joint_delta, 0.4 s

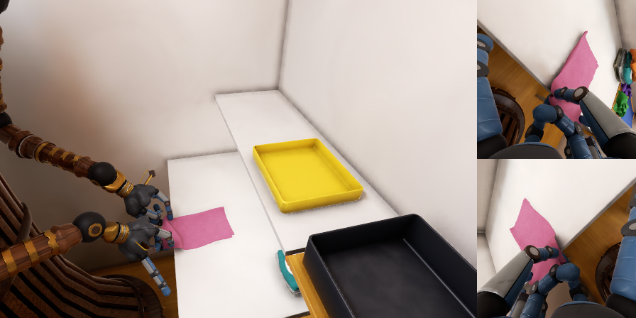R joints -16 -35 -14 112 -29 -39 -128, 388 -58 832, 66 12 -74, -74 24 -63, 0, tips 0 -6 176, 153 0 150, 0 13 180, 26 0 114. L joints -36 -34 0 113 -16 -38 -135, 403 60 831, 63 -25 -74, 77 9 63, 0, tips 0 6 176, 139 0 161, 0 -13 180, 26 0 113. Torso joints 578. Camera 395 -660 1615, 30 75 -59, 94 -35 3

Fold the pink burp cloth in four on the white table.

R462532533556601378425500t500503499i500500500m500497498r500500500 L453528552549590377437500t500497499i500500499m500503498r499500500
